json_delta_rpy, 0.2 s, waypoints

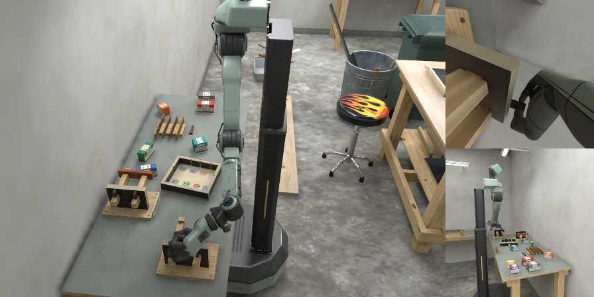R 231 680 155, 93 -8 -36, 6 100 -6, 6, tips 23 37 129, 24 72 130, 8 53 79, -13 51 70. Base. Camera -60 1459 1237, 10 -78 -62, -99 -12 0

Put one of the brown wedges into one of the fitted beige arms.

{"arm": {"position": {"x": -0.8, "y": -3.7, "z": -5.7}, "rotation": {"roll": 3.4, "pitch": -0.4, "yaw": 0.3}, "grip": 0.00, "thumb": {"thumb_x": 0.9, "thumb_y": 5.4, "thumb_z": -2.0}, "index": {"index_x": 1.0, "index_y": -5.0, "index_z": -2.0}, "middle": {"middle_x": 0.0, "middle_y": 0.4, "middle_z": -0.9}, "ring": {"ring_x": 0.0, "ring_y": 0.4, "ring_z": -0.9}}}
